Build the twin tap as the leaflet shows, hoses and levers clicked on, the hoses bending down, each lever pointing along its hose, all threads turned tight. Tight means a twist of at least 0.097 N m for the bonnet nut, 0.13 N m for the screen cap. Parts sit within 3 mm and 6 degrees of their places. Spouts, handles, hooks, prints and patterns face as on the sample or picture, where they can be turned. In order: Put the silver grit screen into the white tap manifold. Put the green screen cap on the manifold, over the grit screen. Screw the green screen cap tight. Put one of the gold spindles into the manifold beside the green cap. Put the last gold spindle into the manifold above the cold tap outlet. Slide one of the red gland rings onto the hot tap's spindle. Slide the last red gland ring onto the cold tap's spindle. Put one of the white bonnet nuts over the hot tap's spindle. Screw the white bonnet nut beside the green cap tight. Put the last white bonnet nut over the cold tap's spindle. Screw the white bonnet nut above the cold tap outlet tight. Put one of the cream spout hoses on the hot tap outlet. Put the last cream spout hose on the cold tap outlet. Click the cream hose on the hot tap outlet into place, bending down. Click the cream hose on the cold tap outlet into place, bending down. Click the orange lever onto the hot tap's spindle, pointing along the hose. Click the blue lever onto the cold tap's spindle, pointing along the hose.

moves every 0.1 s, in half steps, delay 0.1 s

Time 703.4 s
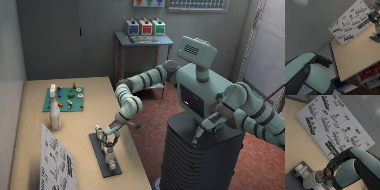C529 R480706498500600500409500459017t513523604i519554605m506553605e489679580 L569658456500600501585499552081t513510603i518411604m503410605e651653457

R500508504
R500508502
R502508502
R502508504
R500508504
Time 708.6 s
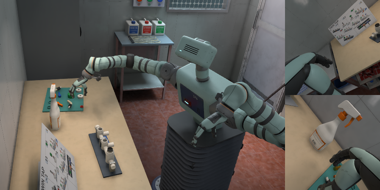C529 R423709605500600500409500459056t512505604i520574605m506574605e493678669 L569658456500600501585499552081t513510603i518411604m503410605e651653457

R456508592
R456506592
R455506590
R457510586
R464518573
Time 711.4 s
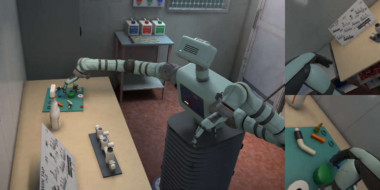C529 R402730644500600500409500459056t512505604i520574605m506574605e495688668 L569658456501600500585499552081t513510603i518411604m503410605e651653457

R504512502
hold
R502498500
hold
hold
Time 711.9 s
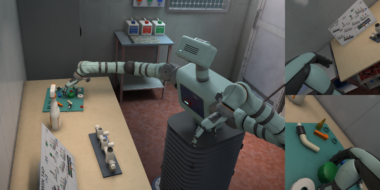C529 R402734644500600500408500460056t512505604i520574605m506574605e495690668 L569658456501600500585499552081t513510603i518411604m503410605e651653457

Rt500503500i500498500m500497500
Rt500505500i500496500m500495500
Ri500496500
Rt500505500i500495500m500495500
Rt500504500i500495500m500495500
Rt500504500i500495500m500495500
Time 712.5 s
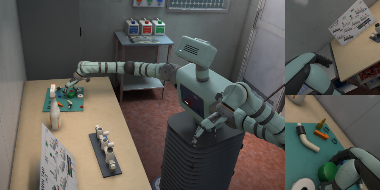C529 R402734644500600500408500460044t512511604i520568605m506568605e495690667 L569658456501600500585499552081t513510603i518411604m503410605e651653457

Rt500504500i500495500m500495500
Rt500504500i500495500m500495500
Rt500499500i500495500m499500500
Rt501505499i500498499m499498499
Rt501514498i499495499m500494498
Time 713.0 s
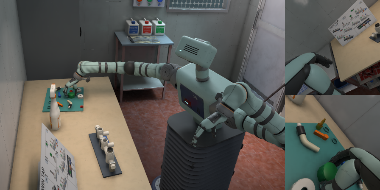C529 R402734644500600500408500460038t512512605i520563606m505563606e495690667 L569658456501600500585499552081t513510603i518411604m503410605e651653457

Rt502523495i499492498m500490497
Rt502522495i499490498m500490497
Rt502522495i499488498m500488497
hold
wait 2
R502490500
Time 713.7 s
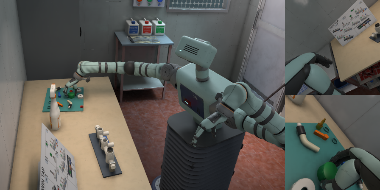C529 R402734644500600500408500460035t513515604i521562605m506562605e495690667 L569658456501600500585499552081t513510603i518411604m503410605e651653457

R502482500
R502466500
R504450500
R507436493500496500500
R512432481500490500500
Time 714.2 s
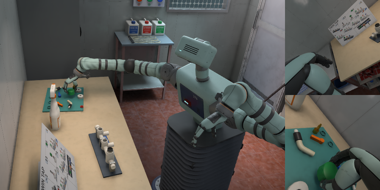C529 R403726643500600500409500460035t513515604i521562605m506562605e495687668 L569658456501600500585499552081t513510603i518411604m503410605e651653457

R521438462500484500500
R531450443500478500500
R540460428500470500500
R545468418500466500500
R549472414498464500500
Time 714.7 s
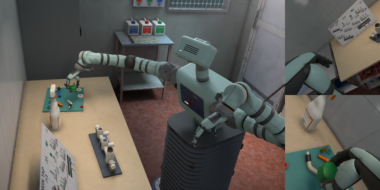C529 R410712629500600501419500441035t513515604i521562605m506562605e495681670 L569658456501600500585499552081t513510603i518411604m503410605e651653457

R549474414498462500500
R549474412500462498500
R549472412500464498500
R549472412498464500500
R549474412498462500500
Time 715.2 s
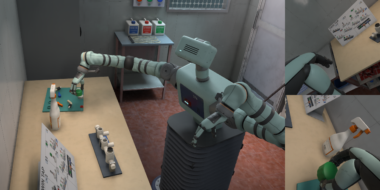C529 R423706605500600501443501418035t513515604i521562605m506562605e492681667 L569658456501600500585499552081t513510603i518411604m503410605e651653457

R549476412498462498500
R547478412498464498500
R547482412498464500500
R549488412500462500500
R549492414500464500500
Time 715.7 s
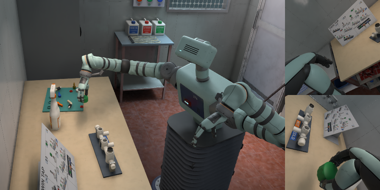C529 R436701580500600500476500403035t513515604i521562605m506562605e486683655 L569658456501600500585499552081t513510603i518411604m503410605e651653457

R547494414498464498500e478518430
R547496414498464498500e480518425
R547496414498464500500
R547496414498464500500
R547496414500464500500
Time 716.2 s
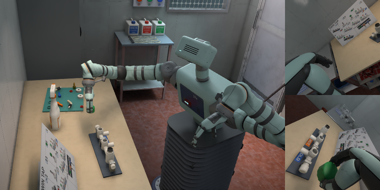C529 R449701556500600500510500401035t513515604i521562605m506562605e480686637 L569658456501600500585499552081t513510603i518411604m503410605e651653457

R547498416500464500500
R549496416498464500500
R549496416498464500500
R547496416498464500500
R547496416498464500500
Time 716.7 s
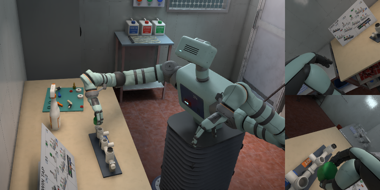C529 R462701532501600500544500410035t513515604i521562605m506562605e479685614 L569658456501600500585499552081t513510603i518411604m503410605e651653457

R547496414500466500500
R547498416500466502500
R547498418498464502500
R542500424498468500500
R537506435498472500500
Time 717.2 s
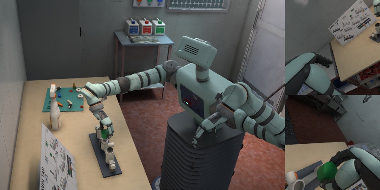C529 R475701508500600501572500430035t513515604i521562605m506562605e486678586 L569658456501600500585499552081t513510603i518411604m503410605e651653457

R528514453498480500500
R518518472498488502500
R509516489498494502500
R504512502
hold
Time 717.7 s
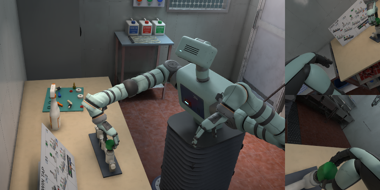C529 R480706497500600500581500441035t513515604i521562605m506562605e496672570 L569658456500600501585499552081t513510603i518411604m503410605e651653457

hold
hold
hold
hold
R503498508
R503498510
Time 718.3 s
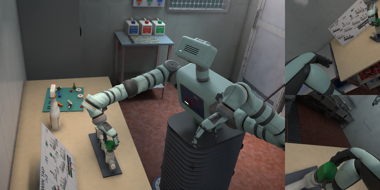C529 R480706497500600500581500441035t513515604i521562605m506562605e496673570 L569658456500600501585499552081t513510603i518411604m503410605e651653457

R503496508500500500500
R503496506
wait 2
R503498506
R502502504
R504504504
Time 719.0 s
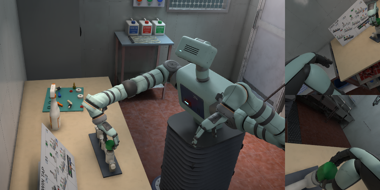C529 R480707498500600500581500441035t513515604i521562605m506562605e495674571 L569658456500600501585499552081t513510603i518411604m503410605e651653457

R504504504
R502506504
R502508504
R503508506
R503508506
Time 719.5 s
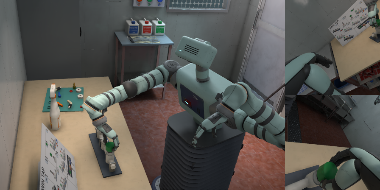C529 R480709498500600500581500441035t513515604i521562605m506562605e496675571 L569658456500600501585499552081t513510603i518411604m503410605e651653457

R503506506
R502506504
R502506504
R503504506
R503502506
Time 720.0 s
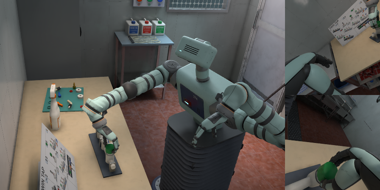C529 R480712498500600500581500441035t513515604i521562605m506562605e496677571 L569658456500600501585499552081t513510603i518411604m503410605e651653457

hold
hold
hold
R502496504500522500500t502521495i498490498m499490497
R500496504500548500500t502520496
